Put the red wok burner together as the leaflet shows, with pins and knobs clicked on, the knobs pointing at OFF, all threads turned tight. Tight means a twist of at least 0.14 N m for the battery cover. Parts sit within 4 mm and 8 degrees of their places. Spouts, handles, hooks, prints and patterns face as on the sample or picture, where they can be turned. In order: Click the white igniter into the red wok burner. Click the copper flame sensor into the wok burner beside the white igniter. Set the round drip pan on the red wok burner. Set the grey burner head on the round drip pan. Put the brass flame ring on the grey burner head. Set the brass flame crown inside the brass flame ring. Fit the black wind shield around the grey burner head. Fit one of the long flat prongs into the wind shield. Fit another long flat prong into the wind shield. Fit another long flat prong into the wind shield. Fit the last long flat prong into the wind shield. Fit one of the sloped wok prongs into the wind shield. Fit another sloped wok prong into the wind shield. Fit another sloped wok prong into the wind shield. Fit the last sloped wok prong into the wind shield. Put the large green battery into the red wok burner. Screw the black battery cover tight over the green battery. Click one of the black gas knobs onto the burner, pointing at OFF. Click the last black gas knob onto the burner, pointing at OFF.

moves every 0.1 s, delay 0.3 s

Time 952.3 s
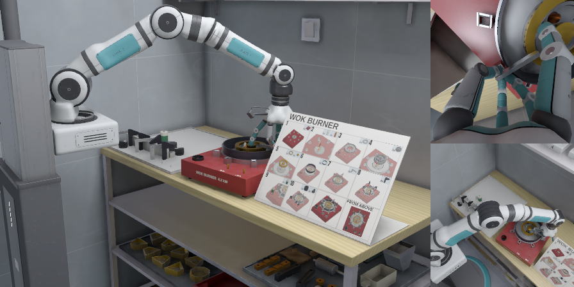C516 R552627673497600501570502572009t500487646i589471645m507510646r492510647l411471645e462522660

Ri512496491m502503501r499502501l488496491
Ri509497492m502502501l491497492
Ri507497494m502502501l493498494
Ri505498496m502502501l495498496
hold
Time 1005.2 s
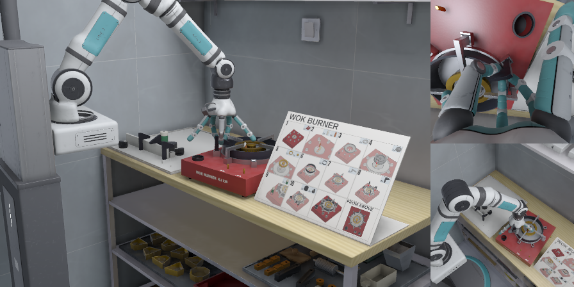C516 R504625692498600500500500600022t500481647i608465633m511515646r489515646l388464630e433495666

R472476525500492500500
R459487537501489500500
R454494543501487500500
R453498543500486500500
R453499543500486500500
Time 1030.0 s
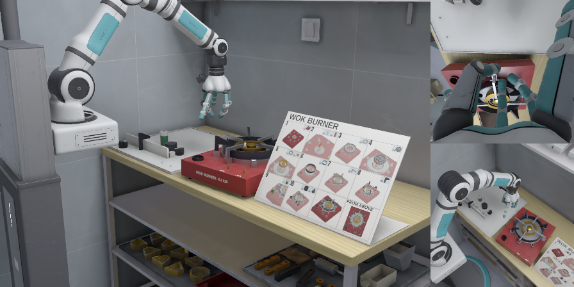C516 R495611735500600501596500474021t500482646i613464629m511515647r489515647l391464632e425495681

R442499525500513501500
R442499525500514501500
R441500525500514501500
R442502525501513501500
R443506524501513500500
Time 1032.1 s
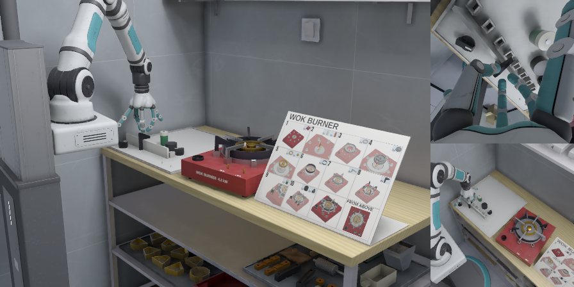C516 R426634766500600500564500423021t500482646i613464629m511515647r489515647l391464632e404498700

R500504498
hold
hold
R499499499
hold
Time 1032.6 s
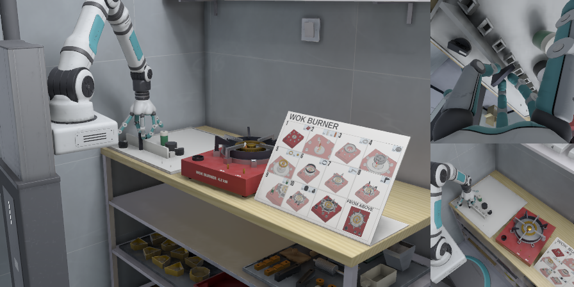C516 R427640766500600500564500423021t500482646i613464629m511515647r489515647l391464632e405500703

hold
Rt500503501m497496500r503497500
Rt500504501m496495500r504495500
Rt500504500
Rt500506499m496495499r504495499
Rt500506499m496495499r504495499
Rt500505500m496495499r504495499
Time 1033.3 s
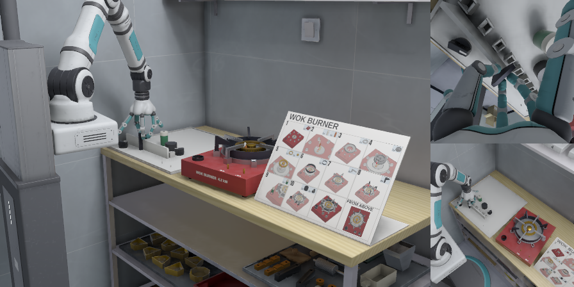C516 R426640766500600500564500423015t500484647i613464629m509512647r491512647l391464632e405500703

Rt500502499m497497498r502497498l497499497
Rt500509493i498500502m494492493r506492493l499500499
Rt500517488i495501505m490487489r510487489l502501502
Rt500519487i494502506m489486488r511486488l505502504
Ri493502506m490487490r510487490l506502504
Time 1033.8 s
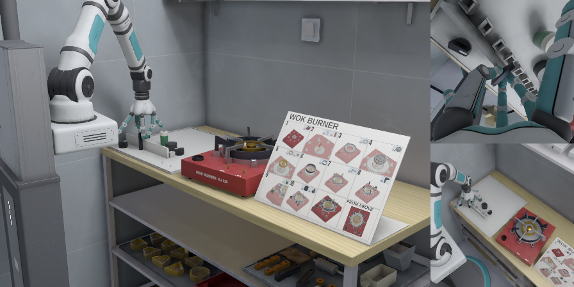C516 R426640766500600500564500423007t500488647i613464629m507509648r493509648l391464632e405500703

Rt500517489i494502505l506502504
Ri494502505l506502504
R500499499i495501504l507502504
hold
R500494499l507502504
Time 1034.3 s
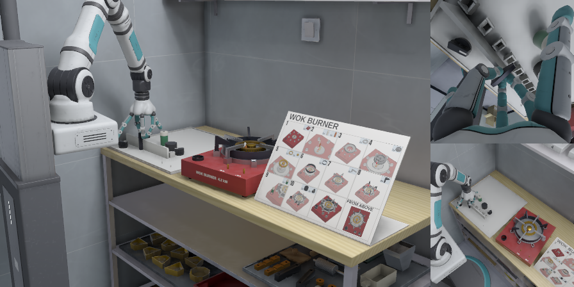C516 R426640766500600500564500423005t500489646i604466637m506508646r494508646l398467638e405500703

R500485499l507502504
R500472498
R500460498
R502449496500498500500
R506441493500494500500
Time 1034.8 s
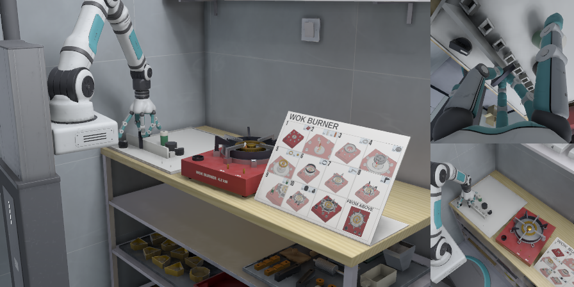C516 R426636766500600500564500423005t500489646i599468641m506508646r494508646l408470644e404498699

R515441485500491500500
R525447475499490500500
R535460465499490500500
R542476459500490500500
R546489455500489500500
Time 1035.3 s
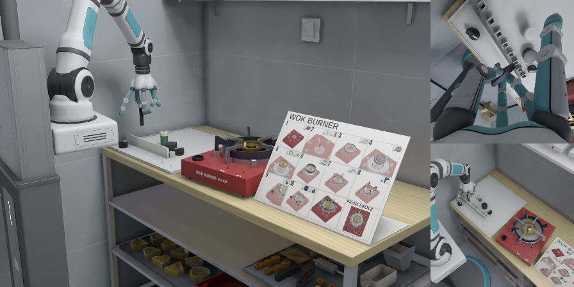C516 R430611763500600501570501429005t500489646i598468641m506508646r494508646l410471645e401489685

R548496453499489499500
R548498452499490499500
R548499452499490499500
R548500452499489500500
R549500453500489500500
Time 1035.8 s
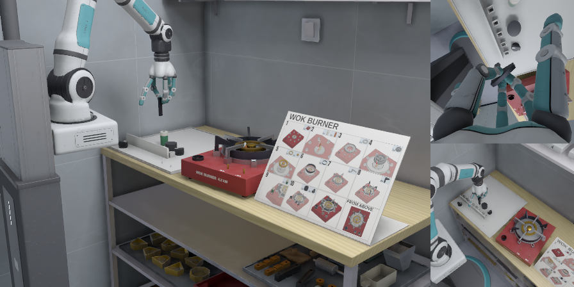C516 R455599739500600500584500445005t500489646i598468641m506508646r494508646l410471645e402484668

R549500453500490499500
R549500452499490499500
R549499452499489499500
R549499452499489499500
R548500452499490499500
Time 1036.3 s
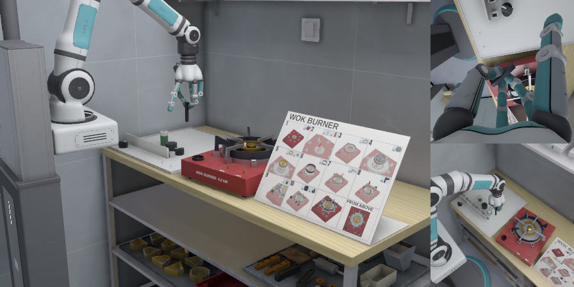C516 R481599714500600501593501462005t500489646i598468641m506508646r494508646l410471645e410485664

R548500452500490499500
R549500453500490499500
R549501453499489499500
R548506454499489499500
R545514456500490500500
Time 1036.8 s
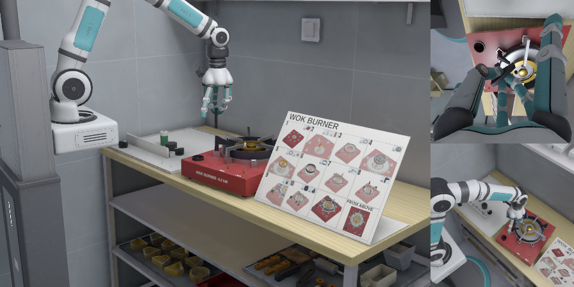C516 R507599689500600501598500481005t500489646i598468641m506508646r494508646l410471645e423489660

R537524464500492500500
R524533476499494499500
R511534488
R503527497
R499516500
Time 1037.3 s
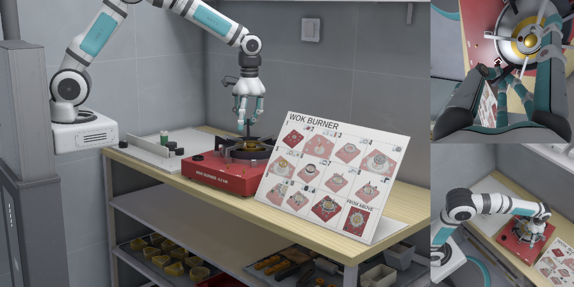C516 R530607667499600500600501499005t500489646i598468641m506508646r494508646l410471645e441499656

hold
R499500500
hold
hold
hold
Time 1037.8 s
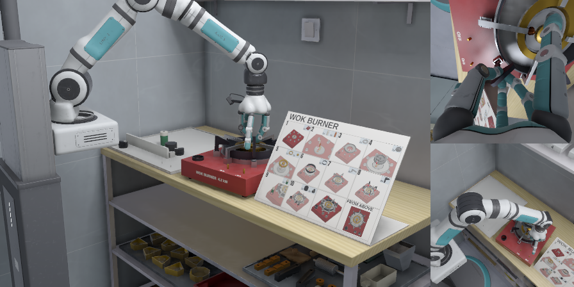C516 R531617665500600500600500501005t500489646i598468641m506508646r494508646l410471645e444501656

hold
R498499500
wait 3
R499500500
R500502500500500501500
R500504500
R500505500
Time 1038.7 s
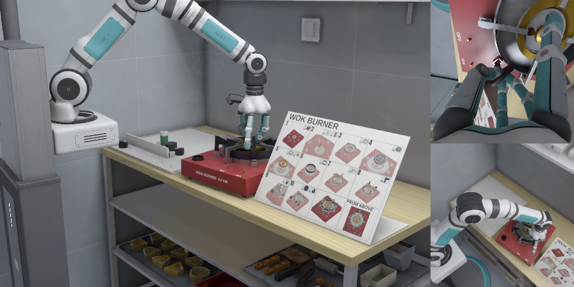C516 R531617665500600500600500501005t500489646i598468641m506508646r494508646l410471645e444501656

R499505500
R498504499
R499504499
R499505499
R499505500
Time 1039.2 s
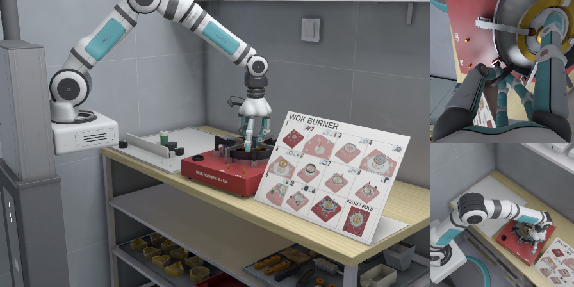C516 R532620666499600500600501501005t500489646i598468641m506508646r494508646l410471645e446503656

R499504500
R499504500
R499504499
R499504499
R499503500
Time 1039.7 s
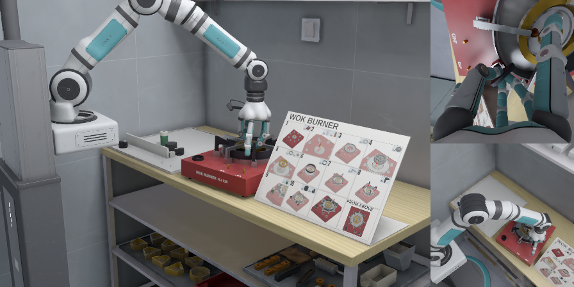C516 R532623666499600500600501501005t500489646i598468641m506508646r494508646l410471645e447504656

hold
Rt500518488i501500499m491487490r510488490l501500500
hold
Rt500516489m492488491r509489491
Rt500507496i502499499m496494497r504495497
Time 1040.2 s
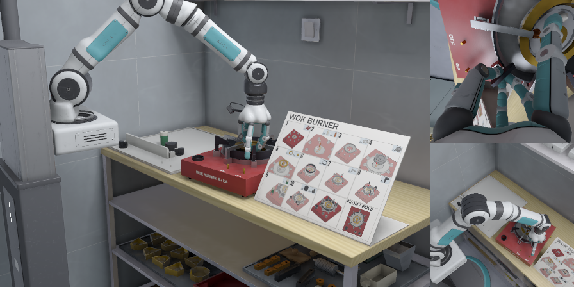C516 R532625666499600500600501501005t500489646i598468641m506508646r494508646l410471645e448505656

Rt500499500m499500500r499500500l499500500
Rm500501500
Rt500499500r499500500
Rm501501499r500501499
Rt500499499m501501499r499502499
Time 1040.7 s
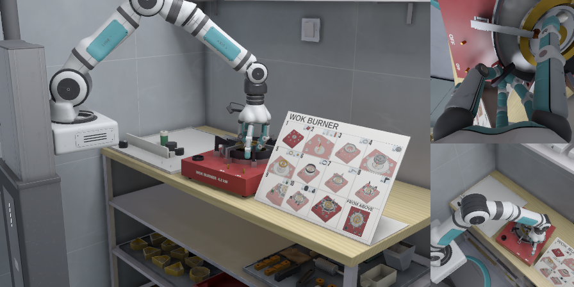C516 R532625666499600500600501501007t500487646i598468642m507509647r493509647l410471645e448505656

Rt500495500i503499498m504505500r497505500l496499498
Rt500489500i508498494m506508500r495508500l487496492
Rt500487501i510497492m507510501r493510501l484495490
Rt500489500m507510500r493510500l485495489
Rt500494500i507498494l488496491
